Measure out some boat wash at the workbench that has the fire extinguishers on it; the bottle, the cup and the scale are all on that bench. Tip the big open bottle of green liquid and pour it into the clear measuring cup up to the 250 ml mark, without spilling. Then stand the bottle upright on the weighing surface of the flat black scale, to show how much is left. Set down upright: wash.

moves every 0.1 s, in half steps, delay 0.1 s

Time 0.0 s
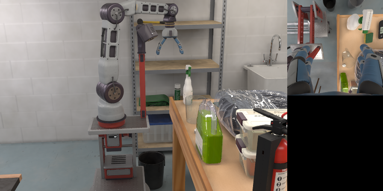C518 R536580712500600501600500505126t518426647i518574647m482574647r482426647e456518662

hold
B500499502
B500496509
B500492518
B500488528
B500484537
B499481545
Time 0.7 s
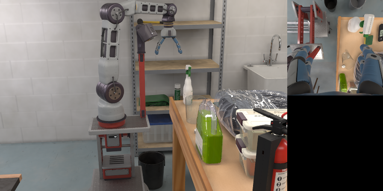C518 R533580717500600501599500511126t518426647i518574647m482574647r482426647e456518662

B498477553
B497473560
B495469567
B493466573
B492464578
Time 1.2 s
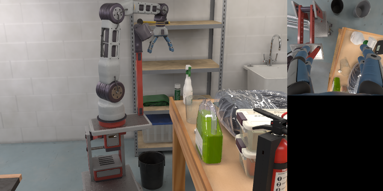C518 R519580736500600501595500531126t518426647i518574647m482574647r482426647e454518667

B489463582
B485462585
B483461586
B481462587
B478464587
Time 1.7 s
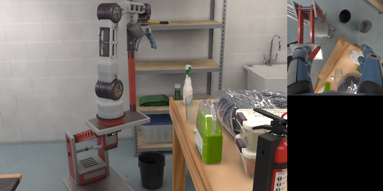C518 R490580761500600501582500558126t518426647i518574647m482574647r482426647e448518677

B477466586
B476468583
B475472580
B475475576
B476478570
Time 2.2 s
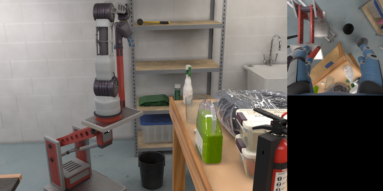C518 R458580781500600501563500578126t518426647i518574647m482574647r482426647e441518688

B477482564
B479485557
B482488550
B485491541
B488493533
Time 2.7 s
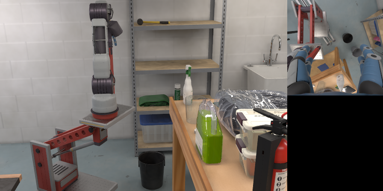C518 R428580795500600500545500590126t518426647i518574647m482574647r482426647e432518700

B491495524
B495498514
hold
hold
hold
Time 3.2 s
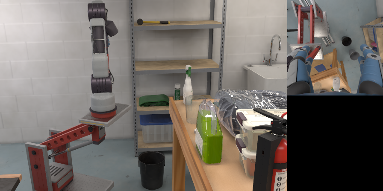C518 R418580798499600500538500593126t518426647i518574647m482574647r482426647e429518704

hold
hold
E490497
E468490
E436480
E402469
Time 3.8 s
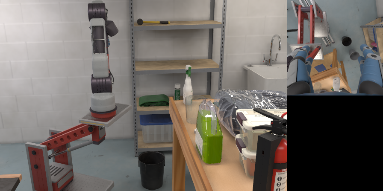C518 R418580798499600500538500593126t518426647i518574647m482574647r482426647e429518704

E373460
E353454
E345452
E348453
E363457
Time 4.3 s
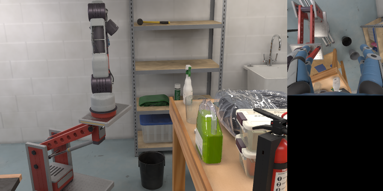C518 R418580798499600500538500593126t518426647i518574647m482574647r482426647e429518704

E388465
E422476
hold
hold
hold
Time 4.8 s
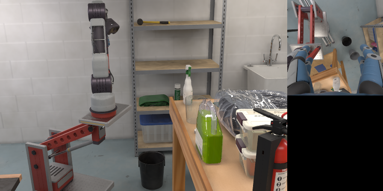C518 R418580798499600500538500593126t518426647i518574647m482574647r482426647e429518704

hold
hold
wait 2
R506500510504504502500
R516500523509510507500
R527500538515516510500
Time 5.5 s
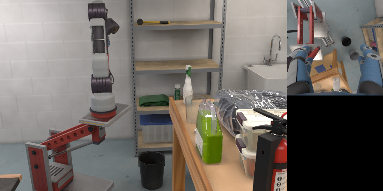C518 R420580801497600503541498591126t518426647i518574647m482574647r482426647e430518705

R537500548520522514500
R547498556525526515500
R557496561527528514500
R564492562529530513500
R571488561529532513500
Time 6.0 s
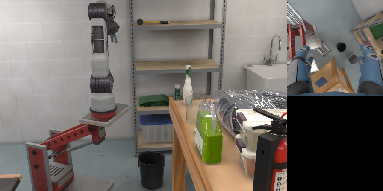C518 R432579816488596525561487578126t518426647i518574647m482574647r482426647e431519706

R576482555529532513500
R579480551529532510500
R585476545531532509500
R589472540531534509500
R595468535530534508500
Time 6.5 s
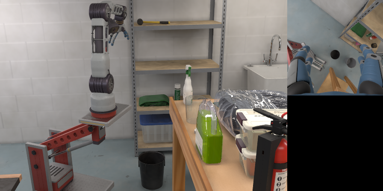C518 R453573829490585552582478553126t518426647i518574647m482574647r482426647e434519706

R597466531529534506500
R602464523528534504500
R606462519528534504500
R610460509530534503500
R613458503530536503500
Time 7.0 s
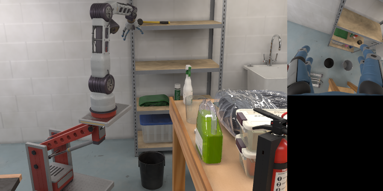C518 R480563835504569572594473520126t518426647i518574647m482574647r482426647e436519705

R614458493529536502500
R614458488528536500500
R615458479527536498500
R614458472525536499500
R611458464525536499500
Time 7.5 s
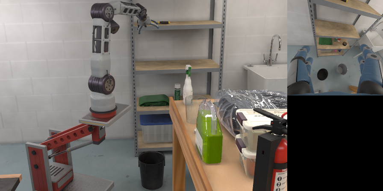C518 R511552831528551581595474483126t518426647i518574647m482574647r482426647e438519704

R610460458525534499500
R609462452524534497500
R608466448523534496500
R605470442521536497500
R606476435520536498500
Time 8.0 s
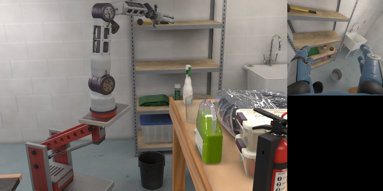C518 R539542818553534578585480451126t518426647i518574647m482574647r482426647e439519703

R604480432520534498500
R603486430518534499500
R600492425518534499500
R598496421517534497500
R594502415515536498500
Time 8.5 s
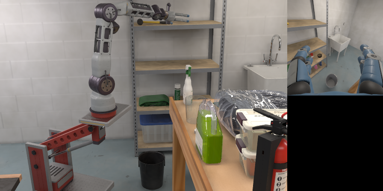C518 R566538799574522563566489426126t518426647i518574647m482574647r482426647e443519704

R591506414515534498500
R586510410513534499500
R585514408513534499500
R579516402512534497500
R575520400511534498500
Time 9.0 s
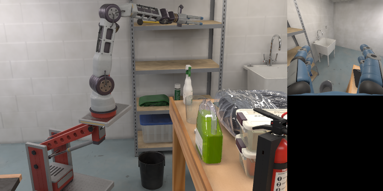C518 R588540775590515541541499409126t518426647i518574647m482574647r482426647e450520704

R569524397509534499500
R566526396509534499500
R560526393509534499500
R557530392509534499500
R551530389509534499500
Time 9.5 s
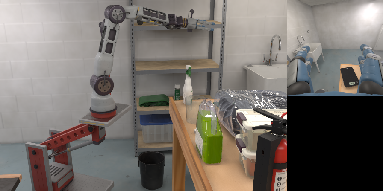C518 R605546747598512514513507401126t518426647i518574647m482574647r482426647e457522704

R548534388509532499500
R541532385508532498500
R536534384506534499500
R530536385505534501500
R524536384505534501500
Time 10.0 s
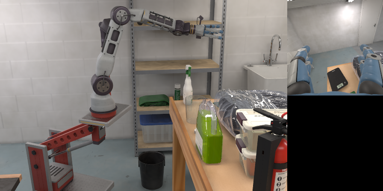C518 R614554720599511489488513402126t518426647i518574647m482574647r482426647e463523703

R520538381506534499500
R513540381506534499500
R509540381504534500500
R502538381503534501500
R497542381503534501500
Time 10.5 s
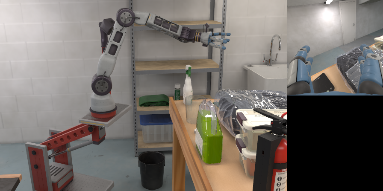C518 R618565685590513459458518411126t518426647i518574647m482574647r482426647e472527699

R492544384503534501500
R488548386503534501500
R482552387504534502500
R476556389502532503500
R471560392500532504500
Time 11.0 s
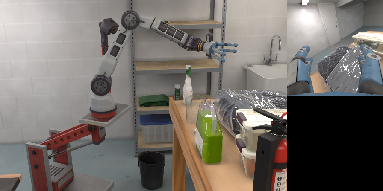C518 R613577655575515436434519428126t518426647i518574647m482574647r482426647e480530694

R466562395501532506500
R463564399501532506500
R457564400501532506500
R453566405500532507500
R448566408500532507500
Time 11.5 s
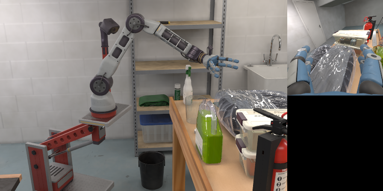C518 R604592631556519419417516446126t518426647i518574647m482574647r482426647e486534689

R444568410499532510500
R439570413499532510500
R434568416499532510500
R430568421499532510500
R430564425499530510500
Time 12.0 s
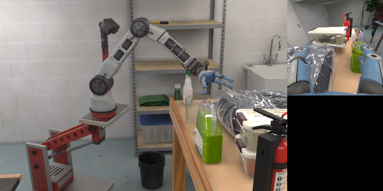C518 R586611606527522406404508474126t518426647i518574647m482574647r482426647e495541680

R435558436499528510500
R441550447499524510500
R455538464498518508500
R469526474499512505500
R484514489
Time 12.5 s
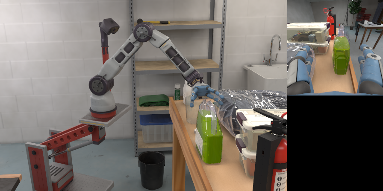C518 R572623594508522403400500492126t518426647i518574647m482574647r482426647e499546674

hold
hold
hold
R498508489500502500500
R496518474t500501500i500499500m500499500r500501500
R495530456500502500500t500504501i500494502m500494502r500506502
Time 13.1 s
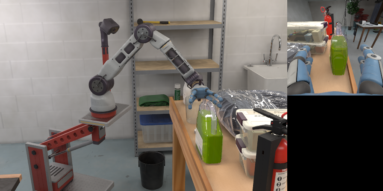C518 R570625591506522403400500493126t518426647i518573647m482573647r482427647e500547672

R495536447t500501500i500499500m500499500r500501500
R494544439500502500500t500502501i500497501m500497501r500503501
R492546435500502500500t500506502i500491503m500491503r500509503
R492542440500502500500t500502499i500499499m500499499r500501499
R495534447t500503500i500495501m500495501r500505501
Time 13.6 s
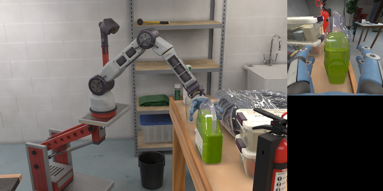C518 R569635578505523403400500495119t518432648i518567649m482566649r482433649e504553665

R498526457t500497499i500505498m500505498r500495498
R500524461t500501499i500501498m500501498r500499498
R502518468t500501499i500501499m500501499r500499499
R501516474t500511502i500486503m500486503r500514503
Rt500501500i500500499m500500499r500500499
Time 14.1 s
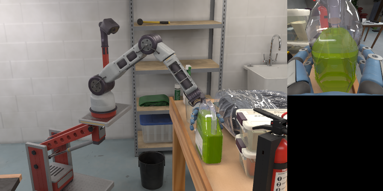C518 R569641567504522403400500496114t518435647i518565648m482565648r482435648e506560656

R500502496t500505501i500494501m500494501r500506501
Rt500510501i500486502m500486502r500514502
Rt500497499i500504499m500504499r500496499
R500500500t500495499i500506498m500506498r500494498
R500500496t500493498
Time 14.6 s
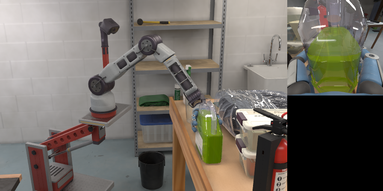C518 R568642566505522403400500495108t518437648i518561648m482561648r482439648e506560656

R501500490
R502500487
R500500488
R500500488
R500500488
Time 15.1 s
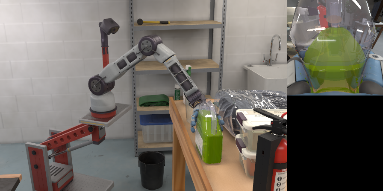C518 R569642563505522403400500495113t518435647i518564647m482564647r482436647e506561655

R500500488
R500500488
R500500500
Rr500501500
hold
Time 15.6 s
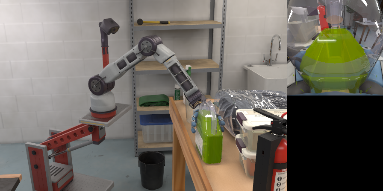C518 R569642563505522403400500495113t518435647i518564647m482564647r482434647e506561654

Rr500501500
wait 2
Rt500501500i500501499m500501499r500502500
R503500501i500500499m500500499r500502501
R506500503t500506501i500493501m500493501r500509502
R506500503t500507501i500491502m500491502r500510502
Rt500507501i500491502m500491502r500510501
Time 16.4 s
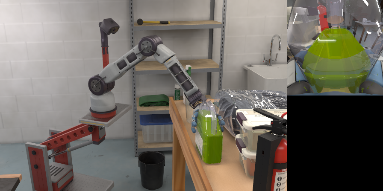C518 R569642563505522403400500495107t518439647i518561647m482561647r482440648e506561654

Ri500493501m500494501
Rt500502500m500496500r500504500
Rt500501500
Rm500499500
hold
hold
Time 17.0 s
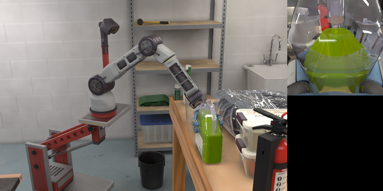C518 R570642563505522403400500495093t518444648i518553648m482554648r482448648e506561654

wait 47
R503500505
R501500509
R501500509t500507499i500493499m500493499r500506499
Ri500492499m500492499r500507499
Rt500508499i500491499m500490499r500509499
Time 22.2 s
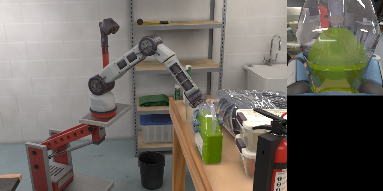C518 R569642564505522403400500495087t518448647i518551648m482552648r482451648e507561655

R503500501t500507500i500489500m500488500r500509500
Rt500507500i500488499m500487499r500511499
Rt500506500i500486499m500485499r500512499
Rt500506500i500484499m500483499r500513499
Rt500507499i500483499m500482499r500515499
Rt500508500i500482499m500481499r500516499
Rt500509500i500480499m500479499r500518499
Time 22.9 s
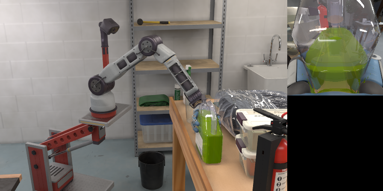C518 R569642564504522403400500495078t518455647i518549647m482550647r482454647e507561655

Rt500510500i500479499m500478499r500520499
Rt500511499i500477498m500476498r500521498
Rt500512499i500476498m500475498r500523498
Rt500513499i500474498m500473498r500524497
Rt500514498i500473497m500472497r500526496
Rt500515498i500472497m500471497r500527496
Rt500516498i500470496m500469496r500529496
Rt500517498i500469496m500468496r500530495
Rt500518498i500467496m500466496r500531495
Rt500519498i500466495m500465495r500533495
Rt500520497i500465494m500464494r500534494
hold
R503492501
R503484501
R501474502
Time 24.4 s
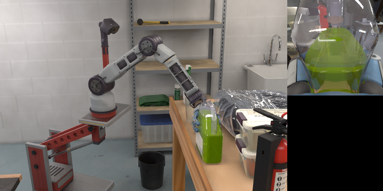C518 R570641564504523403400500496077t518455647i518548647m482549647r482454647e507561655

R501462502
R503442501
R500424500
R492420507496494500500
R481416516495488503500
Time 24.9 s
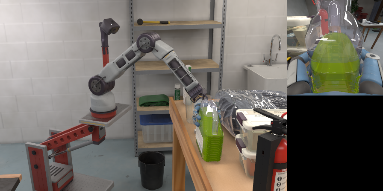C518 R570633564505523403400500495070t518458646i518544647m482548647r482453647e504557657

R471436526495478508500
R462474530494472510500t500513498i500478496m500471495r500533493
R452512533494466513500t500503500i500494500m500475495r500530494
R448514538495464515500i500498500
R455516534496470514500
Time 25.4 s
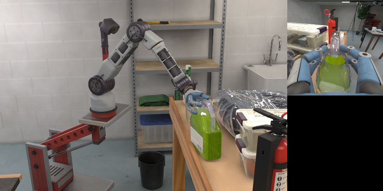C518 R562621571529517406405493470027t518475644i518518644m482533647r482453648e488541661

R500492500500502500500i500497499r500535493
Rm500481495
hold
hold
hold
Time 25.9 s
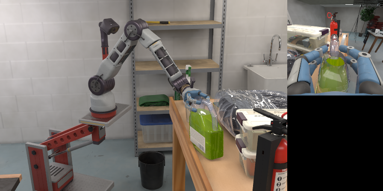C518 R562619571528516405405494471026t518475644i518517643m482532646r482455647e488541662

R496516500
hold
hold
R494514501
hold
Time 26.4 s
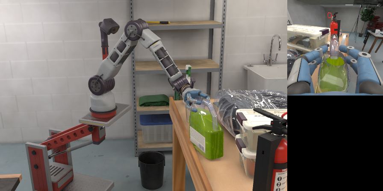C518 R563619571528515405405494471026t518475644i518517643m482532646r482455647e488541662

hold
hold
hold
hold
hold
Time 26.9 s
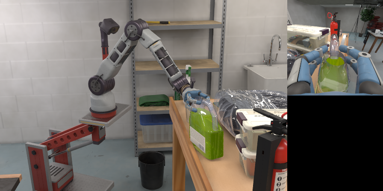C518 R563619571528515405405494471026t518475644i518517643m482532646r482455647e488541662

hold
hold
hold
hold
hold
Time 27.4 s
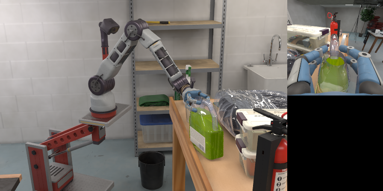C518 R563619571528515405405494471026t518475644i518517643m482532646r482455647e488541662

hold
hold
hold
hold
hold
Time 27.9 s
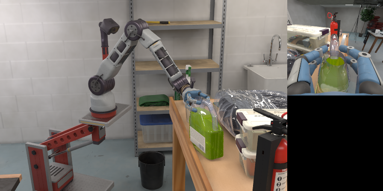C518 R563619571528515405405494471026t518475644i518517643m482532646r482455647e488541662

hold
hold
hold
R497514502
R499516503
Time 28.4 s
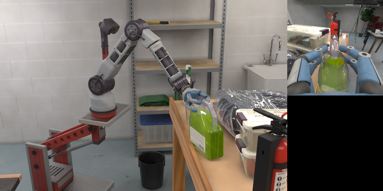C518 R563619571528515405405494471026t518475644i518517643m482532646r482455647e488541662

R502516503
R505516504
R505518504
R505518504i500499500
R502516503
